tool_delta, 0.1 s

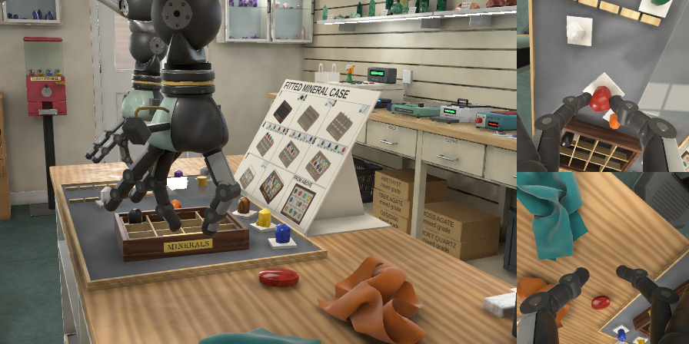R -77 201 662, 1 100 0, -88 1 48, 32, tips 0 -26 145, 23 103 129, 0 24 147, -23 103 129. L -234 233 1172, -7 100 -4, 84 8 53, 19, tips 0 16 144, 23 -103 129, 0 -21 149, -23 -103 129. Base. Camera 345, 0 21 98, 100 -1 0

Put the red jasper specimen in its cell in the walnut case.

R500500500t500500500i500500500m500500500r500500500 L458492501501502529485t500487494i500500500m500520493 B500500500
